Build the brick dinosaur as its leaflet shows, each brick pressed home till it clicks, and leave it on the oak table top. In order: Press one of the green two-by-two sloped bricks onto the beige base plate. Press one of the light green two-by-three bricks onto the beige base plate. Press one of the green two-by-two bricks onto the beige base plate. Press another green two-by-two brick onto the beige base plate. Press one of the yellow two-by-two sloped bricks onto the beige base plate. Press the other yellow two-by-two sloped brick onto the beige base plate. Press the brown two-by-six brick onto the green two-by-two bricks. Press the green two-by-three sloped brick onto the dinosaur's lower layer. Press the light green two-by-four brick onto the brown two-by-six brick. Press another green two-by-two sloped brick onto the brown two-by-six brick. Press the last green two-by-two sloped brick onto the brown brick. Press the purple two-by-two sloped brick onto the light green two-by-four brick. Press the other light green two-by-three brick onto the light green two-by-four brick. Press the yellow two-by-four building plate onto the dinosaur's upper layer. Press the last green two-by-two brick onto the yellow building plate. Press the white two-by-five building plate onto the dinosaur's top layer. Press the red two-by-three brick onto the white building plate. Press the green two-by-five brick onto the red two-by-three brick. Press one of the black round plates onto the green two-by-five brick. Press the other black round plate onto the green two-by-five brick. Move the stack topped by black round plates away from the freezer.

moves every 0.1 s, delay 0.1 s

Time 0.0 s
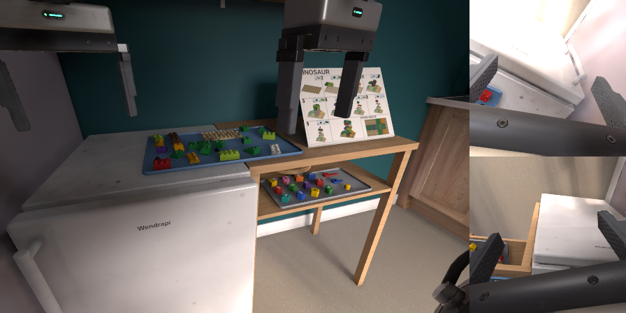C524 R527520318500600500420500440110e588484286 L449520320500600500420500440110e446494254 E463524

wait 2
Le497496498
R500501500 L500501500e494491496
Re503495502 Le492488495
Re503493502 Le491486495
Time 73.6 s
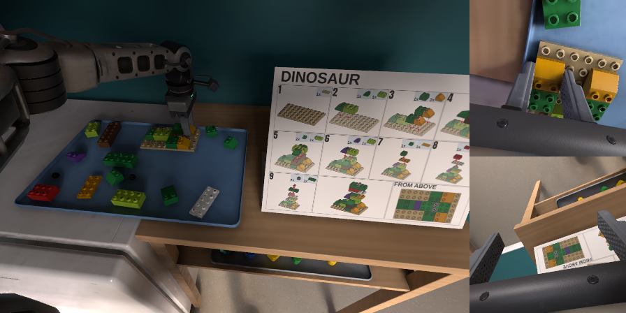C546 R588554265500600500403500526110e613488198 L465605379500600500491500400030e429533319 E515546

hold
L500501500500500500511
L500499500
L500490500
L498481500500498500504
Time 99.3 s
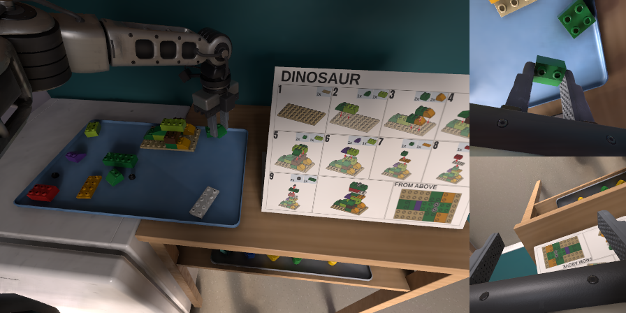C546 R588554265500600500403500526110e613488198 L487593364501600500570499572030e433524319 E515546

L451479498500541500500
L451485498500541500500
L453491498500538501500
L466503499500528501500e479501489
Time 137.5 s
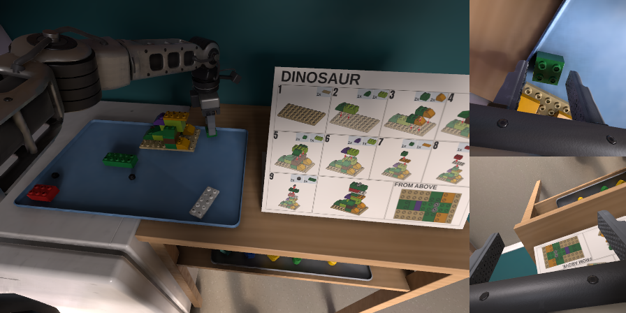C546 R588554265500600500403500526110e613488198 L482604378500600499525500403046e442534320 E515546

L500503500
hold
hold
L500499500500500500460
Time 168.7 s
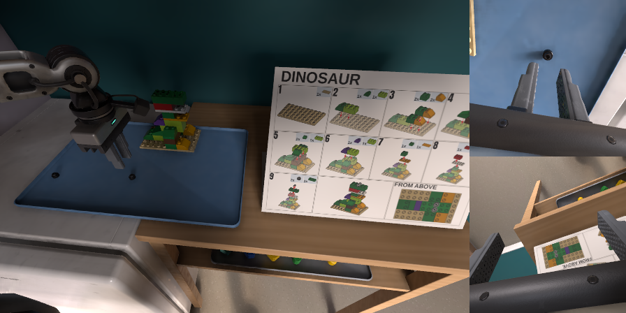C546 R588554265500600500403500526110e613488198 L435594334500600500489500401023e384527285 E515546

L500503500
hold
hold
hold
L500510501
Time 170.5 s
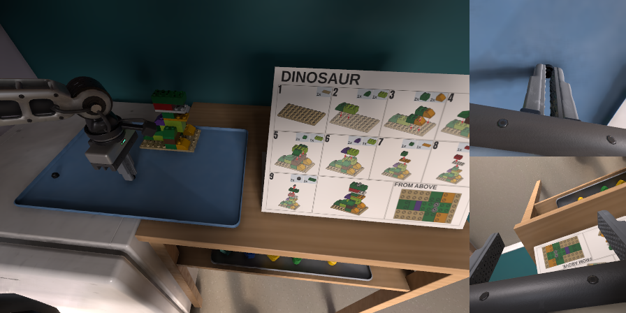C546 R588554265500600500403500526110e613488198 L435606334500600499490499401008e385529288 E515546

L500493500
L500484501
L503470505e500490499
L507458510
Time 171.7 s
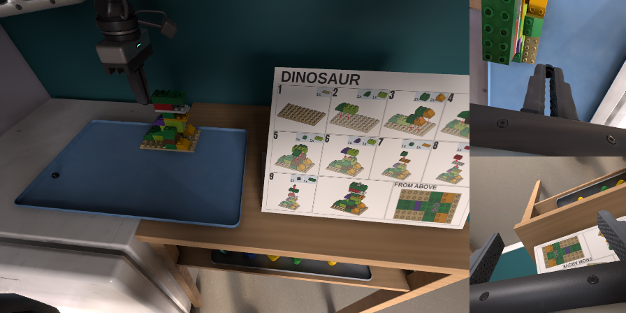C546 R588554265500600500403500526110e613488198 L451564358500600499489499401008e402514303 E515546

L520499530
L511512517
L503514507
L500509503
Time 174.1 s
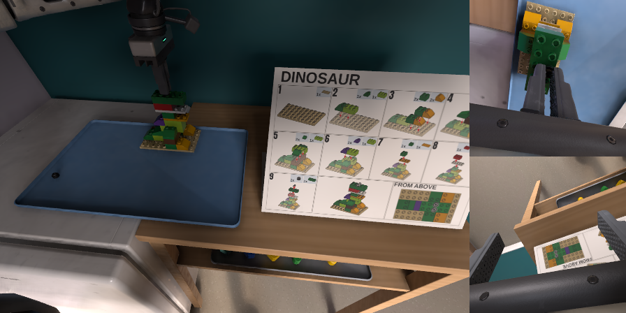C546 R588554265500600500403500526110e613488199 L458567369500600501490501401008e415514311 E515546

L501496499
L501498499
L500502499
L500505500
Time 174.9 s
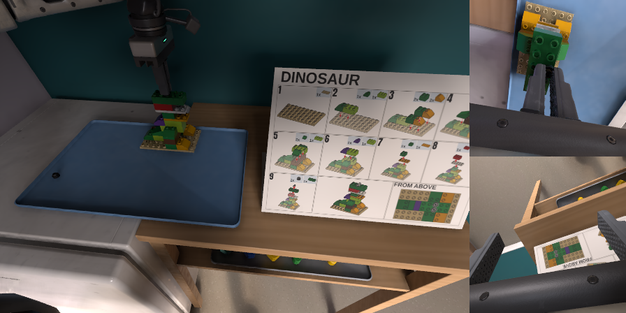C546 R588554265500600500403500526110e613488199 L458567369500600501490501401008e415514312 E515546

hold
hold
L500509501
L500506501
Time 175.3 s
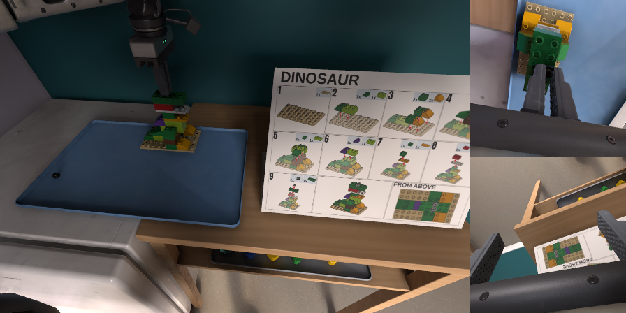C546 R588554265500600500403500526110e613488199 L458567369500600501490501401008e415514312 E515546

L500505501
hold
hold
L500507500
L500510500
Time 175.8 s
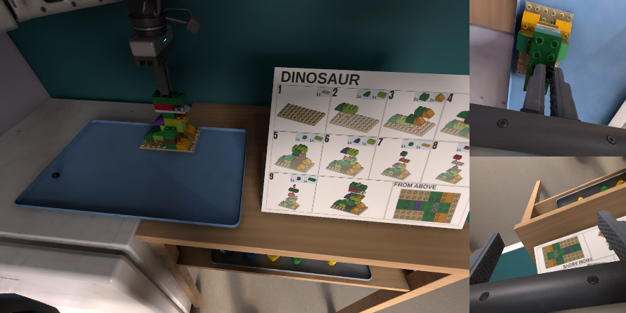C546 R588554265500600500403500526110e613488199 L458567369500600500490500401008e415514312 E515546

L500513501
L500515501
L500516501
L500515500
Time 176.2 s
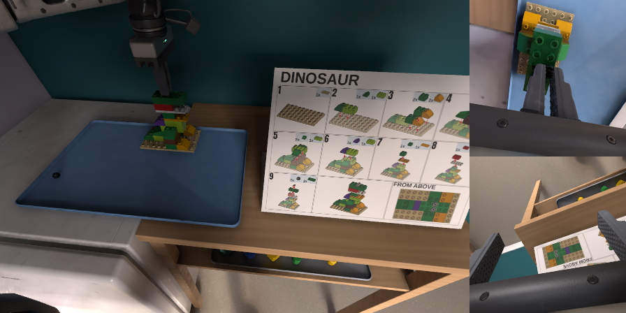C546 R588554266500600500403500526110e613488199 L458567369500600501490501401008e415514312 E515546

L499511500
L499506500
L500505500
hold
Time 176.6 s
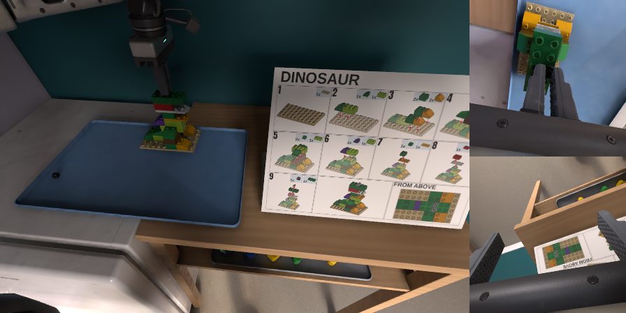C546 R588554265500600500403500526110e613488199 L458567369500600501490501401008e415514311 E515546

hold
hold
L500508500
L500512500
L500516500
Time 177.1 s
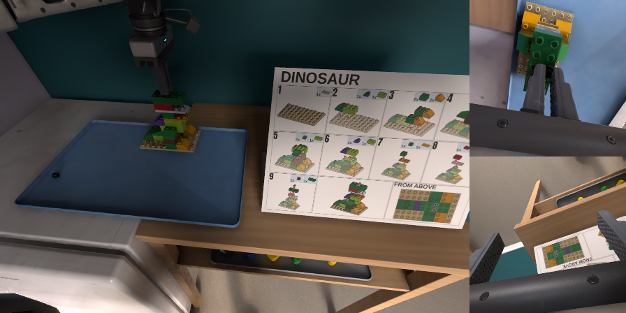C546 R588554265500600500403500526110e613488199 L458567369500600501490501401008e415514312 E515546

L499519500e500504501
L499520500e501502501
L499519500e500505501
L499512501
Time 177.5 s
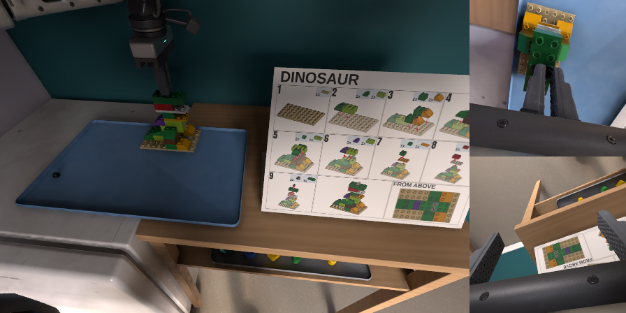C545 R588554266500600500403500526110e613488199 L458567370500600502490502401008e414513312 E515546

L499506501
L499505501
hold
L500505500
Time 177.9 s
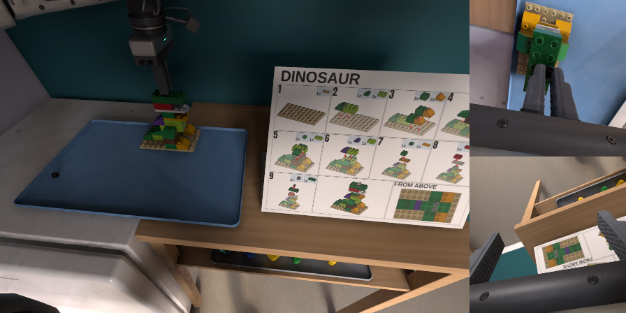C546 R588553265500600500403500526110e613488199 L458567369500600500490500401008e415513311 E515546

hold
L500504500
L500500500
L500497500
L499496501
L499498501
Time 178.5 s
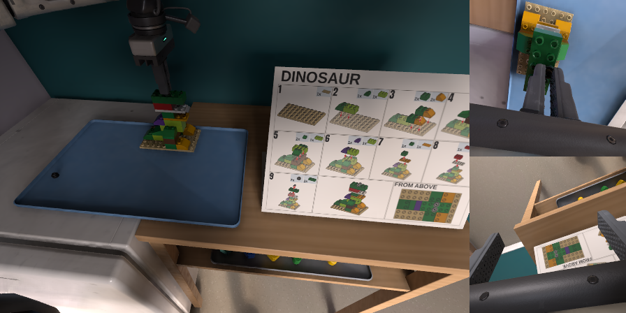C546 R588553265500600500403500526110e613488198 L458566369500600500490500401008e415513311 E515546

L500502500
L500505500
L500507500
L500508500
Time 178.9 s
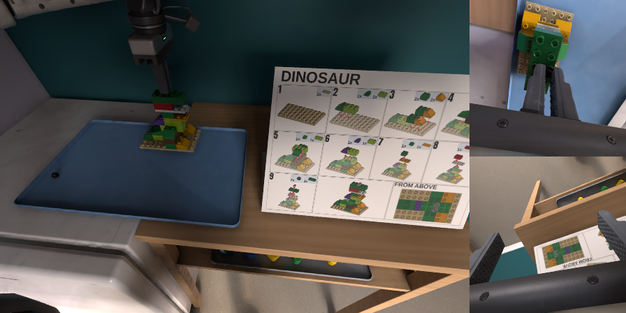C546 R588553265500600500403500526110e613488198 L458567369500600500490500401008e415513311 E515546

L500508500
L500508500
hold
hold
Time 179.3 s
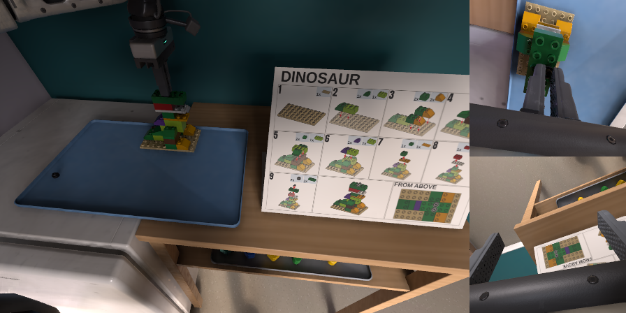C546 R588554265500600500403500526110e613488199 L458568369500600501490501401008e415514312 E515546

L499505500
L499502500
L500501500
hold
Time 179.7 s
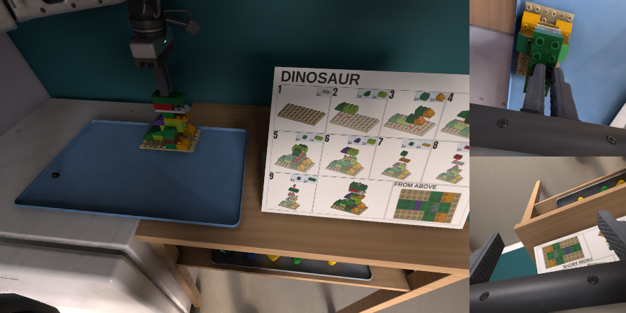C546 R588554265500600500403500526110e613488198 L458568369500600500490500401008e415514311 E515546

hold
L500501500500500500511
L500500500
hold
hold
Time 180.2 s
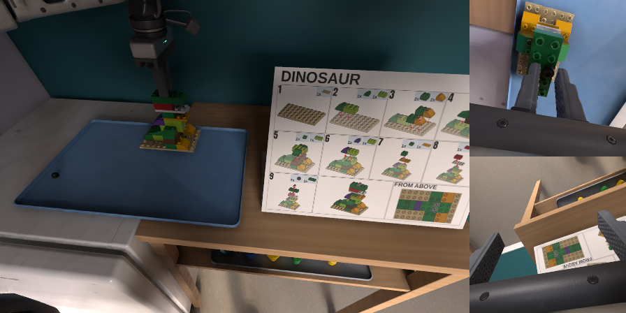C546 R588554265500600500403500526110e613488198 L458568369500600500490500401019e415514311 E515546

L500496501
L500490501
L492486496500500500504
L477488489
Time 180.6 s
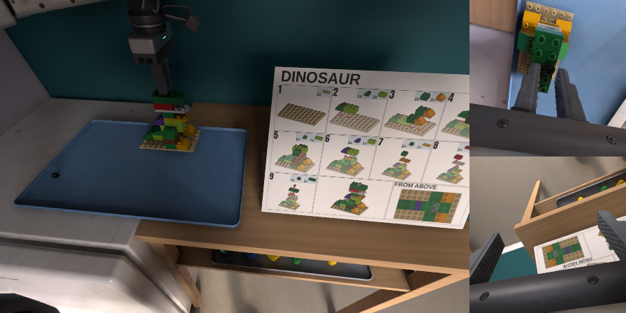C546 R588554265500600500403500526110e613488198 L458565369500600500490500401023e415513311 E515546

L462496483
L453507479
L450515477
L449519477
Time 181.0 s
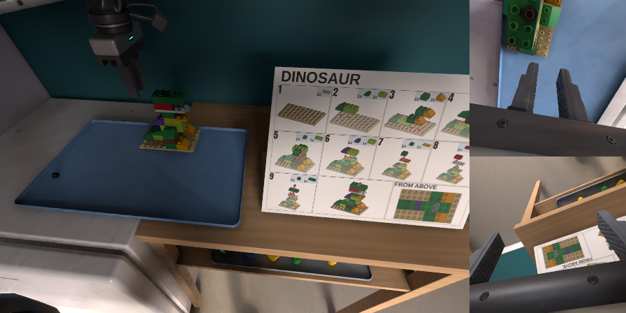C546 R588554265500600500403500526110e613488198 L439566360500600500490500401023e398516300 E515546

L450521477
L450522477
L450522477
L450522477
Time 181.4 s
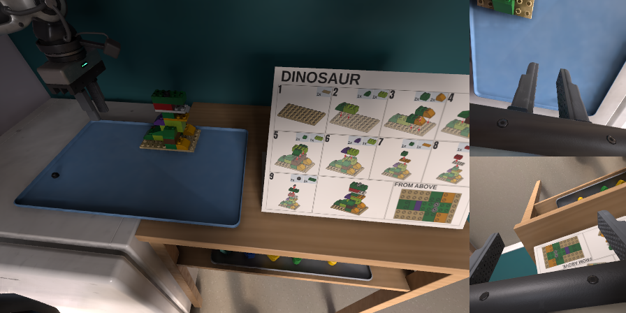C546 R588554265500600500403500526110e613488198 L420574351500600500490500401023e387522289 E515546

L451522477
L451522478
L452522478
L454522479
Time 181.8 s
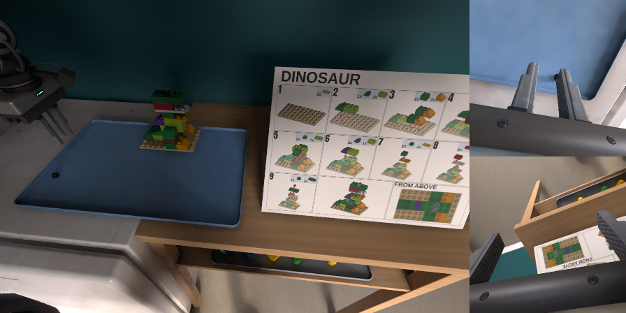C546 R588554265500600500403500526110e613488198 L396585340500600500490500401023e377530271 E515546

L464523484
L479524491
L491520496
L498512499
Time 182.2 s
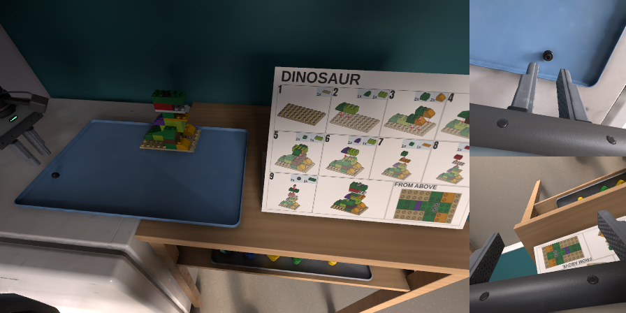C546 R588554265500600500403500526110e613488198 L386594336500600500489500401023e375533264 E515546

L500505500
hold
hold
hold
L500510500
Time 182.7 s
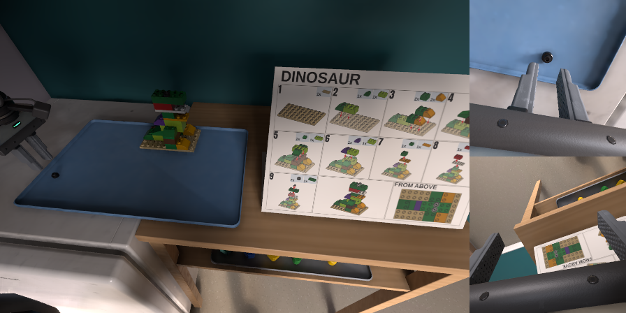C546 R588554265500600500403500526110e613488198 L386595336500600500490500401023e375533265 E515546

L500519500
L500523500
L500521500
L500515500
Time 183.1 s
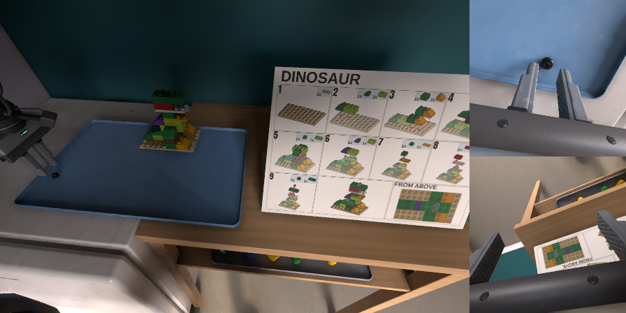C546 R588554265500600500403500526110e613488198 L386603336500600500490500401023e376533266 E515546

L500507500
L500502500
hold
hold
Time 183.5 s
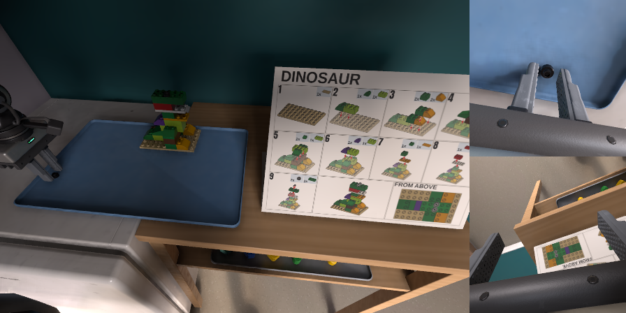C546 R588554265500600500403500526110e613488198 L386606336500600500490500401023e376533266 E515546

L500500500500500500477
hold
hold
hold
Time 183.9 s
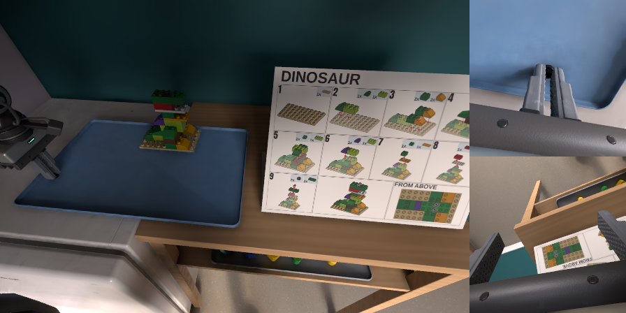C546 R588554265500600500403500526110e613488198 L386606335500600500490500401008e376533266 E515546

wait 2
L500493500
L502485501500499500500
L513475507500492500500
L527468514499484500500
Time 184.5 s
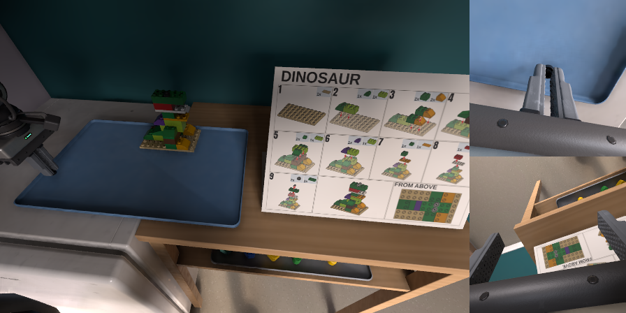C546 R588554265500600500403500526110e613488198 L388600337500600500494500400008e376532267 E515546

L539466520499477500500
L545466523500473500500
L548467524500471500500
L548467525500470500500
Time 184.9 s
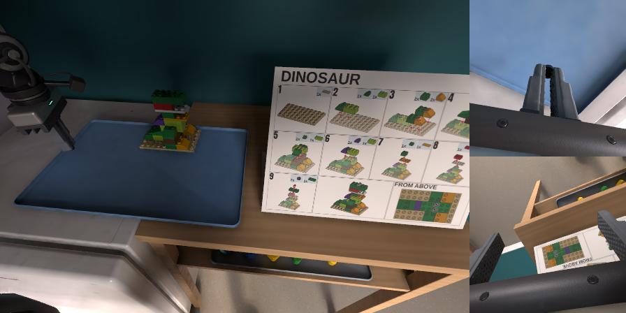C546 R588554265500600500403500526110e613488198 L406585346500600500531500405008e380529279 E515546

L548467525500470500500
L548467525500470500500e525480534
L548467525500470500500
L548468525501470500500
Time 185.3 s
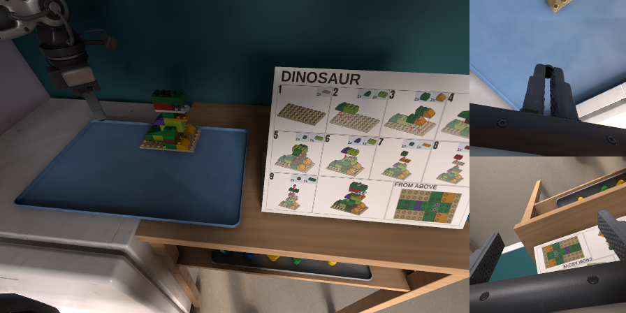C546 R588554265500600500403500526110e613488198 L424573355500600499565500424008e388523291 E515546

L550472525501469500500
L551475526500468500500
L552480527500467500500
L550487526501469500500
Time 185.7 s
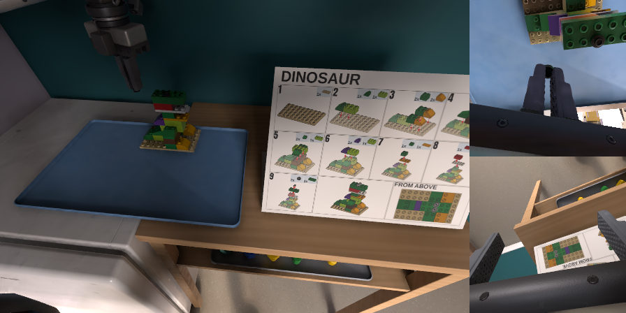C546 R588554265500600500403500526110e613488198 L445561366500600499592500461008e404515305 E515546

L536502518501477500500
L520513510501487500500
L507515505500494500500
L502508502
